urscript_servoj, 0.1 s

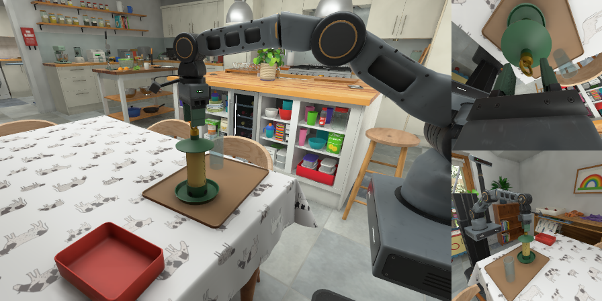R joints -5 52 47 0 81 130, 664 57 255, 1 0 -100, 82 -57 1, 46. Torso joints 500. Camera 290 600 444, 41 -82 -40, -89 -45 1
servoj([-0.0942, 0.9014, 0.8265, -0.0028, 1.4071, 2.2676])
rq_move(130)
set_torso([0.500])

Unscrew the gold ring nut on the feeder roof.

servoj([-0.0941, 0.9091, 0.8717, -0.0030, 1.3545, 2.2675])
rq_move(219)
